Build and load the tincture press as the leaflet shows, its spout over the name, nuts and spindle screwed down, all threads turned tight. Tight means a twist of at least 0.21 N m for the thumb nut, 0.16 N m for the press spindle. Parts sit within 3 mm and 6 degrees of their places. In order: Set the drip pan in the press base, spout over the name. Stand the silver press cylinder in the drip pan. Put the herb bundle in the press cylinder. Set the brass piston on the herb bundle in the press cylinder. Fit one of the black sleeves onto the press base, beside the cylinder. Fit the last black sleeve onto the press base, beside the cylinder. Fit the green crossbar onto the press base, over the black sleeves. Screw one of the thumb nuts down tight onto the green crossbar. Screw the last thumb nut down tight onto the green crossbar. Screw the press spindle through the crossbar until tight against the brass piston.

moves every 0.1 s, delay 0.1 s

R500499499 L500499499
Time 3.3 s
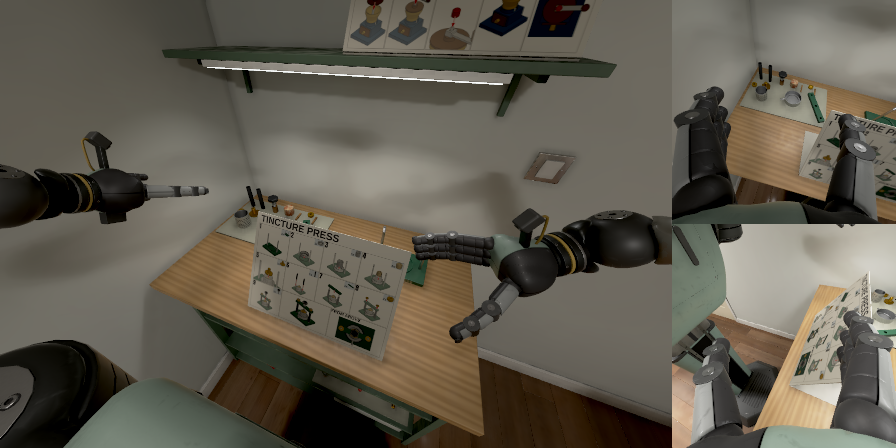C541 R542574301407537494492498600126t500425645i523574647m500574647r477574647e639577242 L410566355516549586599495484126t500576645i523426647m500426647r477426647e365547228 E520541

Li500498499r500498499
Li500490495r500490495
Li500486493r500486493
Li500480489r500480489
Li500485491r500485491
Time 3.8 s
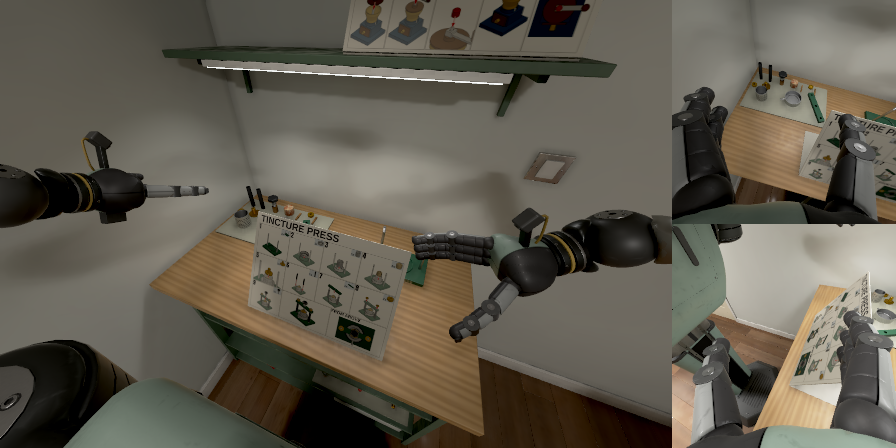C541 R542574301407537494492498600126t500425645i523574647m500574647r477574647e639577242 L409566355516549586599495484126t500576645i523415641m500426647r477415641e365547228 E520541

Li500487491r500487491
Li500491493r500491493
hold
hold
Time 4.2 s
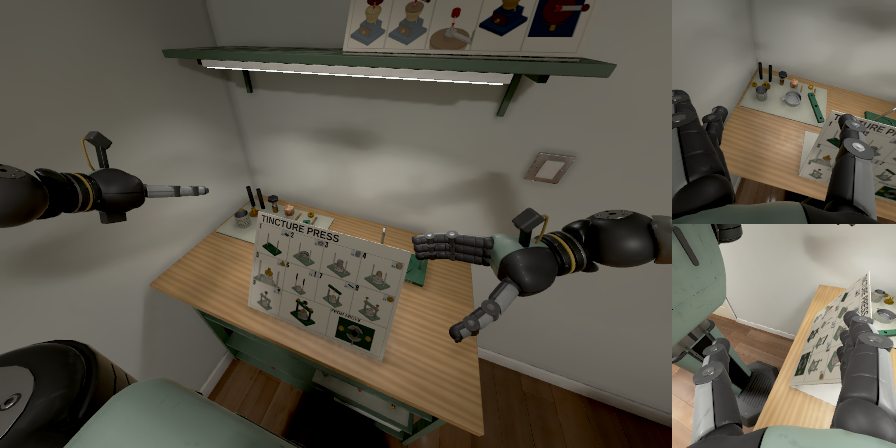C541 R542574301407537494492498600126t500425645i523574647m500574647r477574647e639577242 L410566355516549586599495484126t500576645i523398630m500426647r477398630e365547228 E520541

R501497498 L501497498
R501491498e500491500 L501490498e500491500
R500483498e500483500 L500482498e500482500
R500477498e500478501 L500476498e500478501
R500475498e500478502 L500474498e499479503
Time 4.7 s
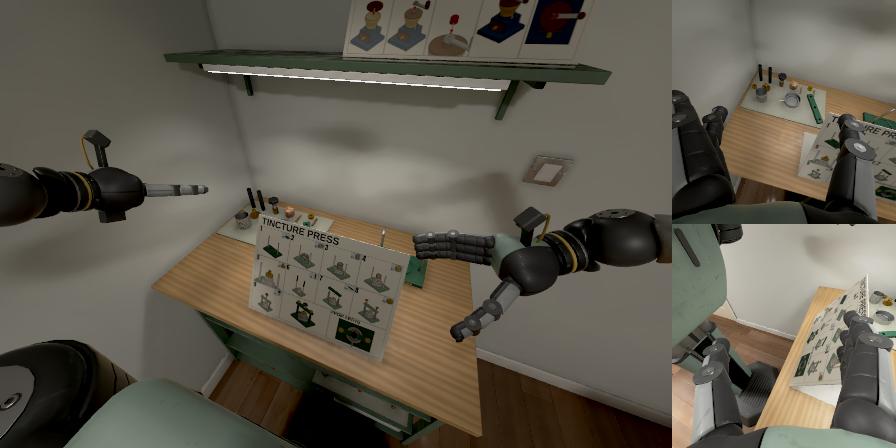C541 R542573301407537494492498600126t500425645i523574647m500574647r477574647e639577242 L410565355516549586599495484126t500576645i523398630m500426647r477398630e365547228 E520541

R500475499e500478502 L500476499e499478503
R500479499e500480501 L500479499e500479501
R500482499e500482500 L500481499e500481501
R501482499e500483500 L500482498e500483501
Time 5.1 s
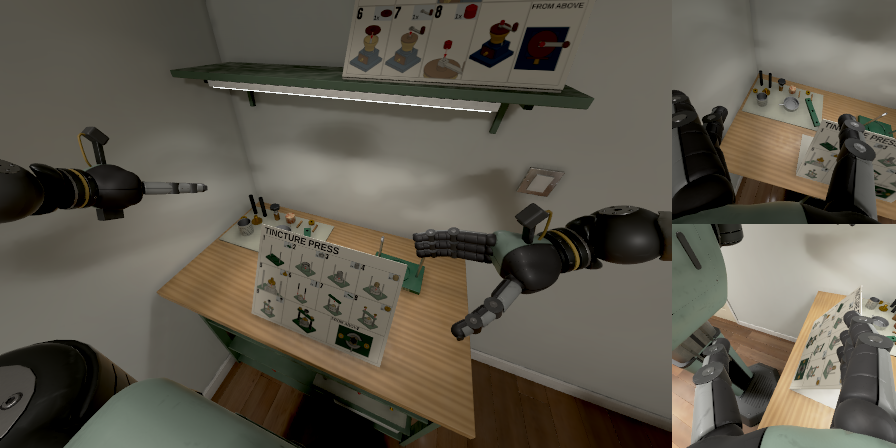C541 R542572301407537494492498600126t500425645i523574647m500574647r477574647e639576242 L410564355516549586599495484126t500576645i523398630m500426647r477398630e365546228 E520541

R501483498e500483500 L501483498e500483501
R500487498e500484499 L501486498e500484500
R500494498e500490499 Le500490500
hold
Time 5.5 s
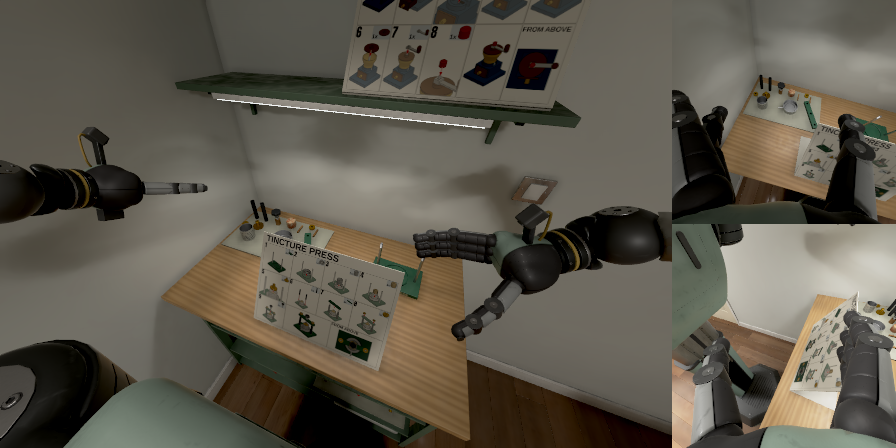C541 R542573301407537494492498600126t500425645i523574647m500574647r477574647e639576242 L410564355516549586599495484126t500576645i523398630m500426647r477398630e365546228 E520541

L500499499
hold
R500498499
R501499499 L500499498t500498500m500502500
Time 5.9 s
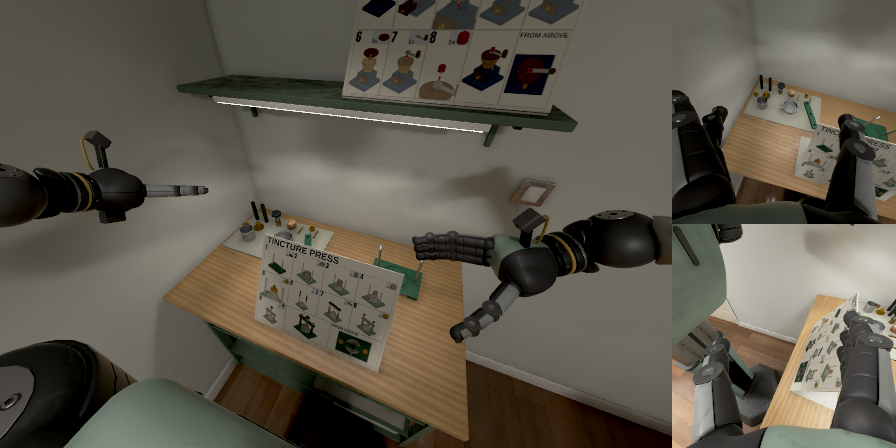C541 R542574301407537494492498600126t500425645i523574647m500574647r477574647e639577241 L410565355516549586599495484126t500576645i523398630m500426647r477398630e365547228 E520541

R504503499499502500500 L499502498499499500500t500495500m500505500
R508508500498504501500 L497505498497497501500t500492500m500508500
R515515503497508502500 L495510497495493501500t500490500m500510500
R524523505495513503500 L493516496492490501500t500497501i500499499m500505502r500499499
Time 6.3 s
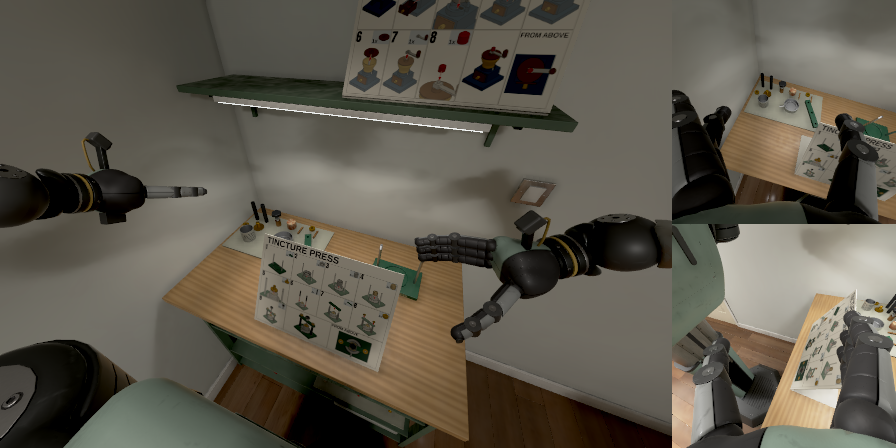C541 R543575301407536496495500600126t500425645i523574647m500574647r477574647e640577239 L409567355514551585599495486121t500571645i523398630m500431647r477398630e366546229 E520541

R533532507493518505500 L489523496489487501500t500487503i500501501m500521503r500501501
R540539509491522507500 L486529496486484501500t500501499i500499499m500501499r500499499
R544545511491525508500 L484533496484482500500t500499499m500498498
R546549511491527509500 L482537496483480498500t500501498m500493498
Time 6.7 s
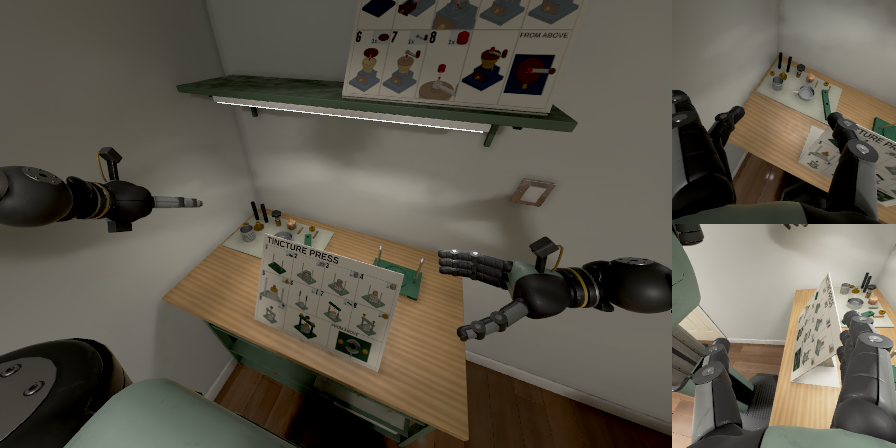C541 R554586305406531513516509598126t500425645i523574647m500574647r477574647e642581220 L404575354501562578600495503100t500563647i523399631m500445649r477399631e365538237 E520541

R546550509492527510500 L480539496482479497500t500494501i500499499m500512501r500499499e500483543
R545551507493528510500 L480540495482479496500t500500499i500498498m500499499r500498498e505476540
R541551501494527507500 L480540494484480495500t500500499e509474534
R538553493493525505500 L480543494484480493500i500497497r500497497e509479532
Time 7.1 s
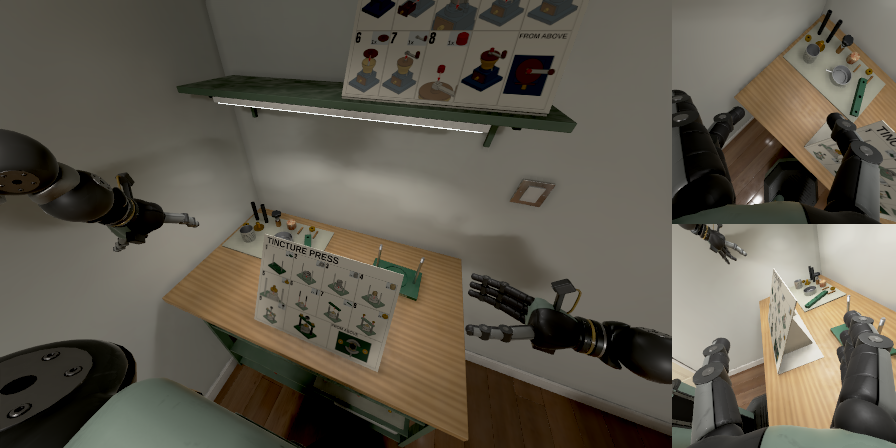C541 R576610312416521550554528579126t500425645i523574647m500574647r477574647e641579198 L395595352482582554593497537097t500561646i523400631m500446648r477400631e365530254 E520541

R533554483493523503500 L480544494485480492500e506493531
R529555475492521501500 L480545493486480491500
R524555468491518498500 L480545493487481490500
R521555462490515497500 L480544493488482489500
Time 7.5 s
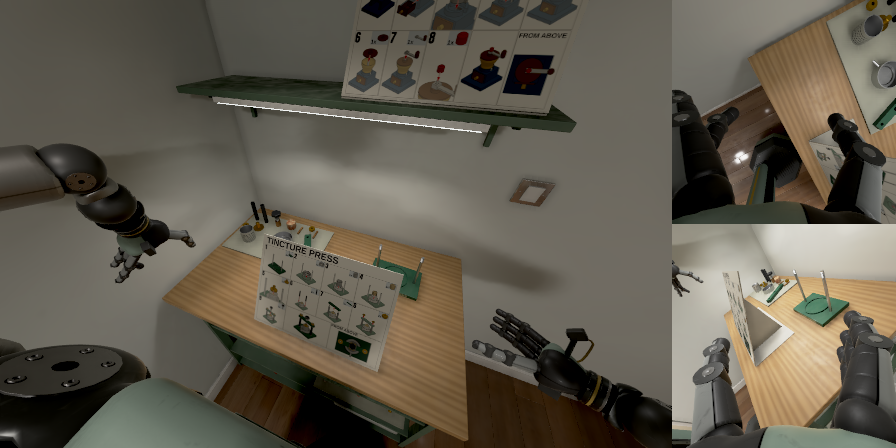C541 R592634307436525573576539553126t500425645i523574647m500574647r477574647e640573188 L386615349480594527577498564105t500562645i523399631m500439646r477399631e367526267 E520541

R519556458489515497500 L482542493490483490500
R519555458489514497500 L484537493492484491500
R519555458488514498500 L487530494493487492500
R519555458488514499500e494512492 L490523496495490493500
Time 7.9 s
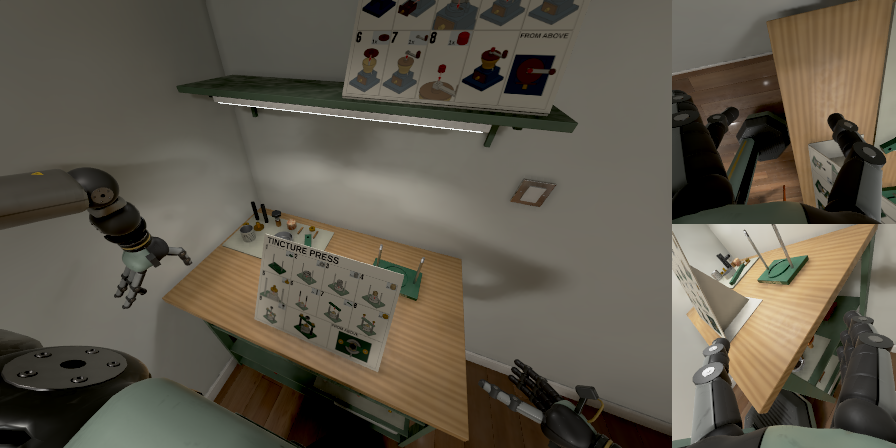C541 R602659291455540580587542528126t500425645i523574647m500574647r477574647e640570184 L378634345491599507556499583105t500562645i523399631m500439646r477399631e367534275 E520541

R519556458488514500500 L493515497497493495500
R518555460488513500500 L496509497499496497500
R513556458488512500500 L498504498
R508555459488512500500 L499500498500500500500
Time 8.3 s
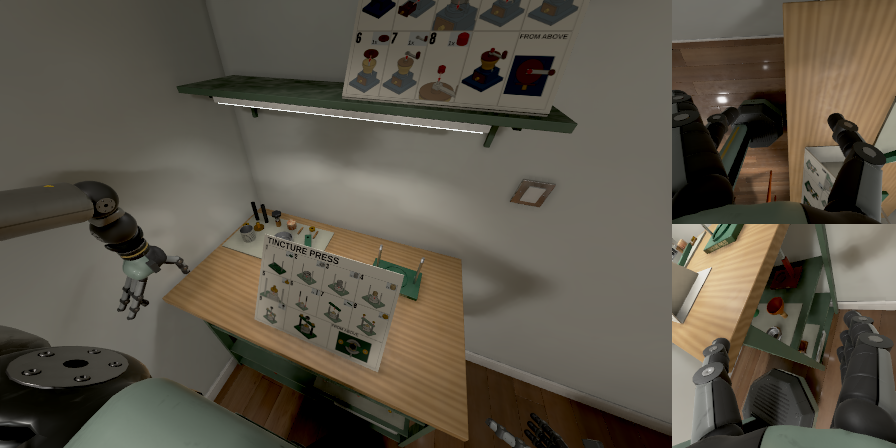C541 R611684273472555579590544501126t500425645i523574647m500574647r477574647e636577179 L375642344499600501546499589105t500562645i523399631m500439646r477399631e367538277 E520541

R501555459488511498500
R495554460487510496500
R487554459486510495500
R481554460485509495500
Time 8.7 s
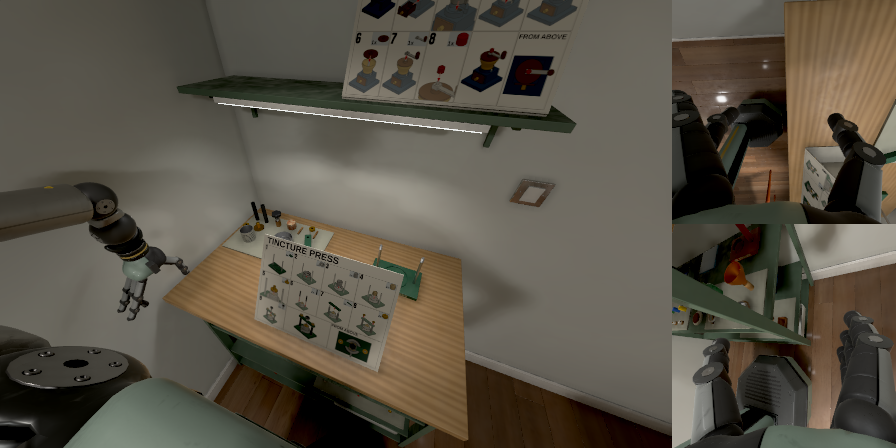C541 R613709255487569571589540478126t500425645i523574647m500574647r477574647e628590173 L375642344499600501546499589105t500562645i523399631m500439646r477399631e366538278 E520541

R478554460484509495500
R477554460484509495500e471533496
R476554461483509495500e466534497
R476554462483510496500e452537493
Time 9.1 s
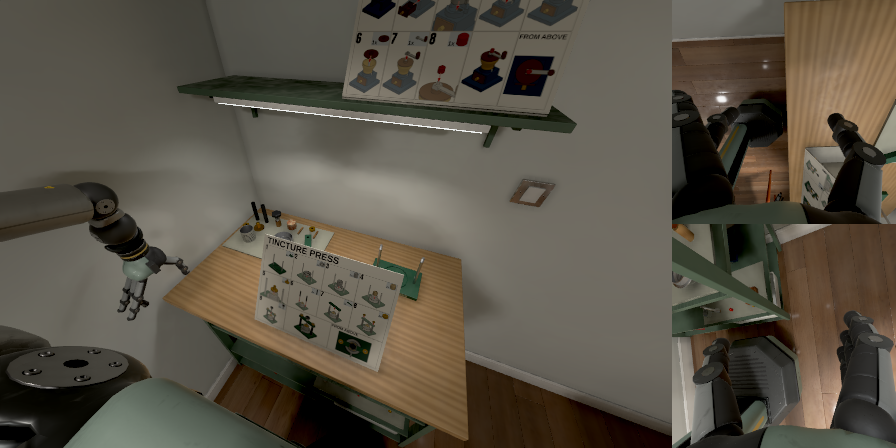C541 R605734237501584554587525458126t500425645i523574647m500574647r477574647e616604170 L375642344499600501546499589105t500562645i523399631m500439646r477399631e367538278 E520541

R476554461483511498500e442538493
R476554459482511499500e445536503
R478550463483510499500e450534513
R481546468485510499500 L501499500
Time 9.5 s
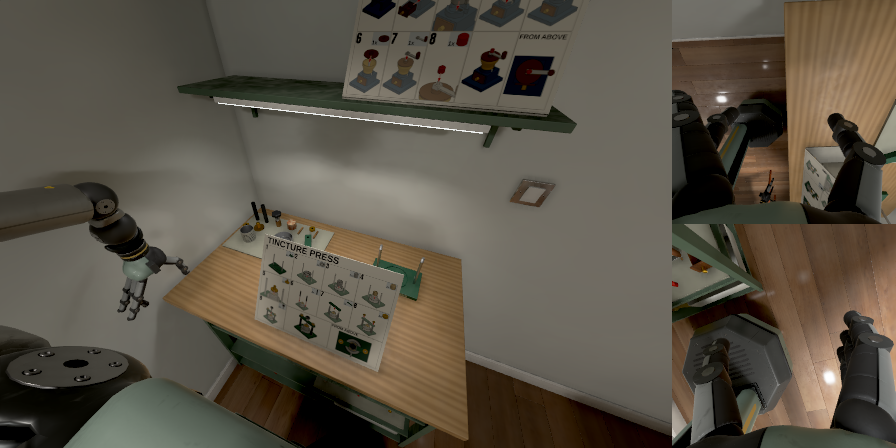C541 R595759219512595530580509440126t500425645i523574647m500574647r477574647e593621168 L375642344499600501546499589105t500562645i523399631m500439646r477399631e367538278 E520541

R484538473488509500500
R489530479490507500500e473520526
R492521485492505501500e479514521
R494513490495503501500
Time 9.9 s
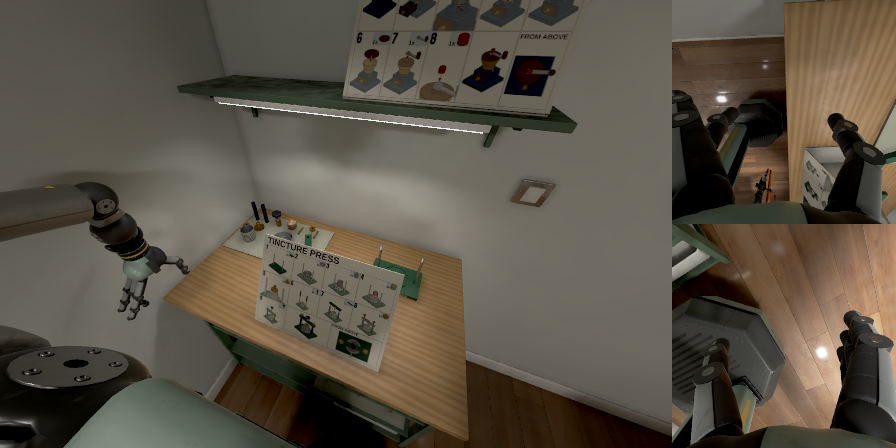C541 R588776207515598510571496430126t500425645i523574647m500574647r477574647e577632178 L375642344499600501546499589105t500562645i523399631m500439646r477399631e367538278 E520541

R499506495
hold
hold
R500500499
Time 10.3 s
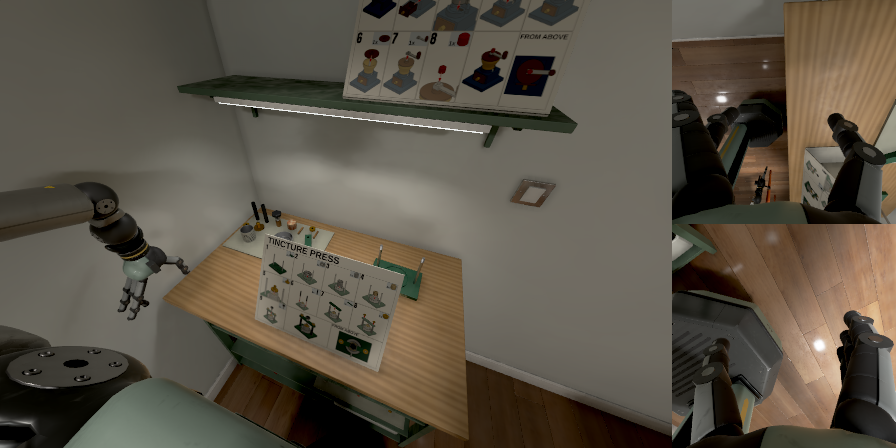C541 R587780204514599505569494428126t500425645i523574647m500574647r477574647e574634183 L375642344499600501546499589105t500562645i523399631m500439646r477399631e367538278 E520541

R500500499
hold
hold
L501498498
hold
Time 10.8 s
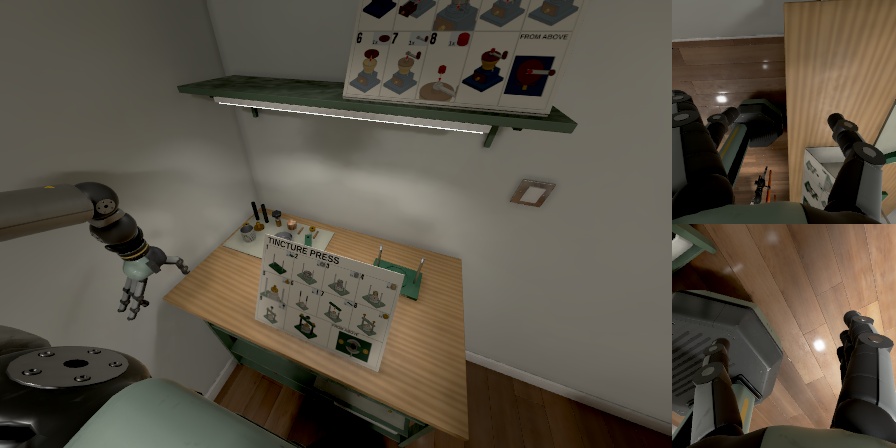C541 R587780204514599505569493428126t500425645i523574647m500574647r477574647e574634183 L375642344499600501546499589105t500562645i523399631m500439646r477399631e367538278 E520541

hold
L501499499
hold
B500501498
B498504492
B496510481
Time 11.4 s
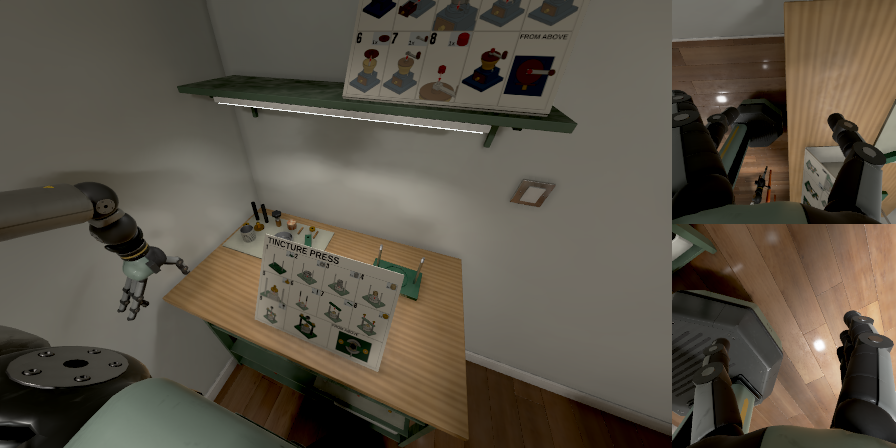C541 R586780204514599505569494428126t500425645i523574647m500574647r477574647e574634183 L375642344499600501546499589105t500562645i523399631m500439646r477399631e367538278 E520541

B494517469
B492522458
B490527449
B489532441
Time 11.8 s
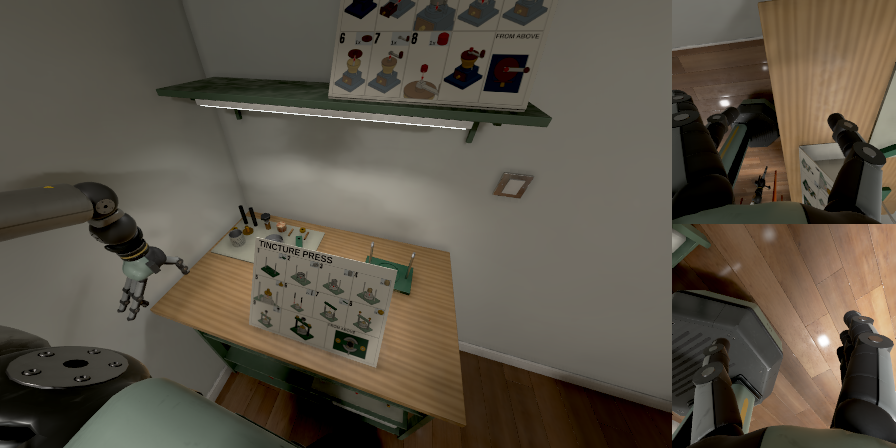C541 R586780204514599505570494428126t500425645i523574647m500574647r477574647e573634183 L375642344499600501546499589105t500562645i523399631m500439646r477399631e366538278 E520541

L500499499 B488535435
B488538428
B487540424
B487540424
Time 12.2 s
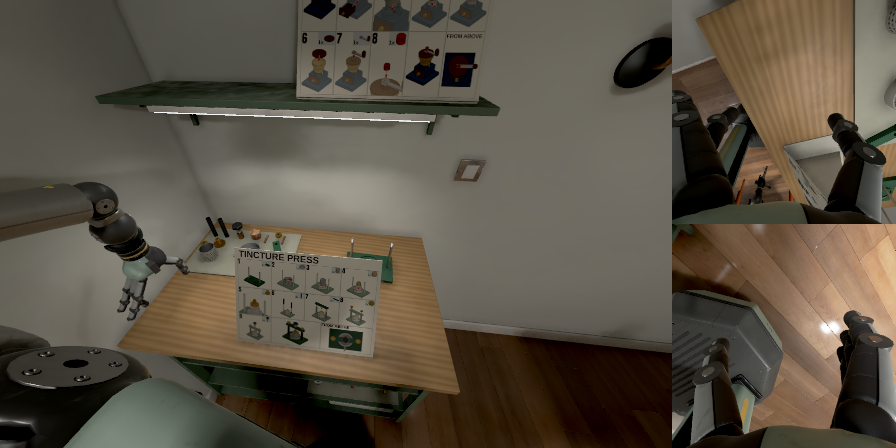C541 R586780204514599505569494428126t500425645i523574647m500574647r477574647e574634183 L375642344499600501546499589105t500562645i523399631m500439646r477399631e367538278 E520541

B487540423
B487540424
B488538428
B488536433
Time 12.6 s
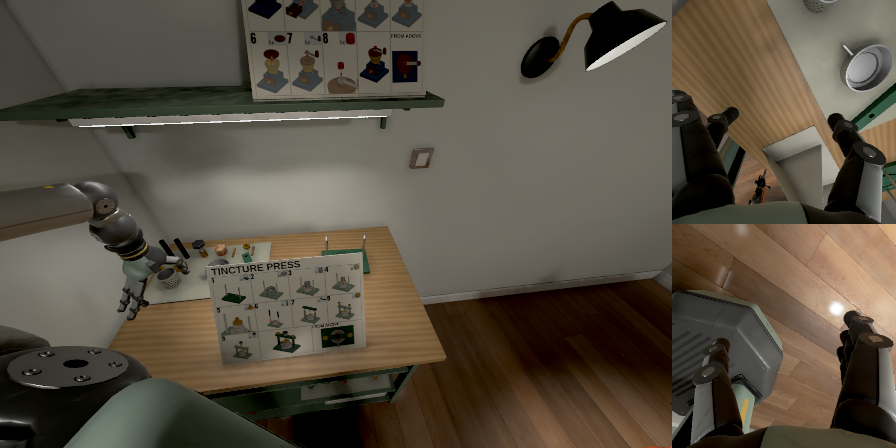C541 R587780204514599505569494428126t500425645i523574647m500574647r477574647e574634183 L375642344499600501546499589105t500562645i523399631m500439646r477399631e367538278 E520541

B489532440
B490527448
B492522457
B494517466
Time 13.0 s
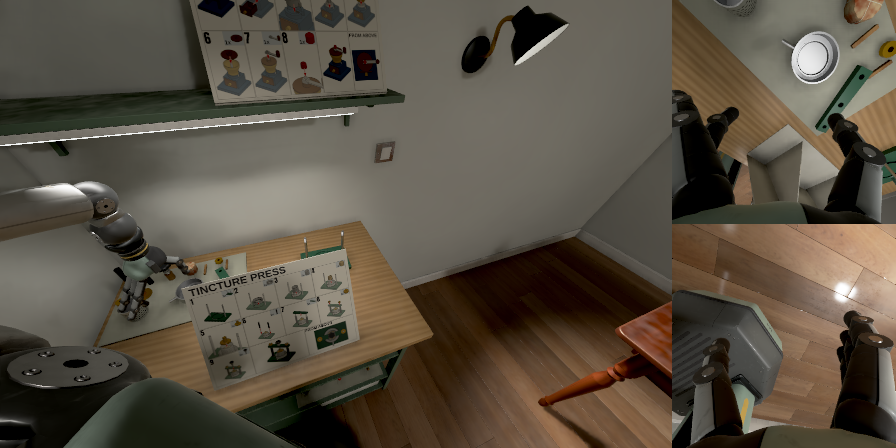C541 R587779204514599505569493428126t500425645i523574647m500574647r477574647e575634183 L376642344499600501546499589105t500562645i523399631m500439646r477399631e368538278 E520541

B496511478
B498506490
hold
hold
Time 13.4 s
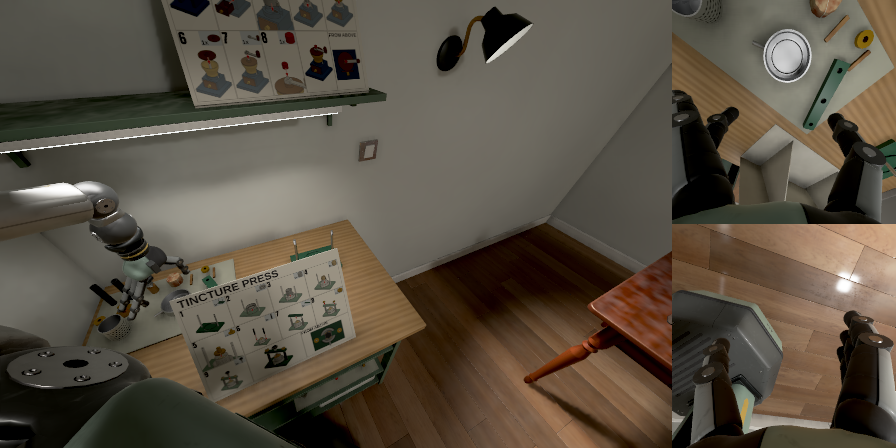C541 R587780204514599505569494428126t500425645i523574647m500574647r477574647e575634182 L376642344499600501547499589105t500562645i523399631m500439646r477399631e367538277 E520541

hold
hold
hold
L499500500500498499500
